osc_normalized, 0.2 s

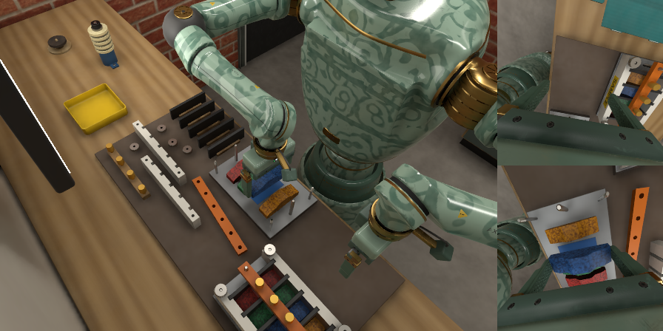R 407 10 887, 0 0 -100, 100 -4 0, 105. L 403 283 956, 0 0 -100, 100 -1 0, 110. Base. Camera 737 325 1597, -37 -43 -82, -76 65 1

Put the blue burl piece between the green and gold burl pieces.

[-0.021, 0.009, -0.103, -0.004, 0.006, 0.030, -0.80, 0.000, 0.000, 0.000, 0.000, 0.000, 0.000, -1.00, 0.000, 0.000, 0.000]
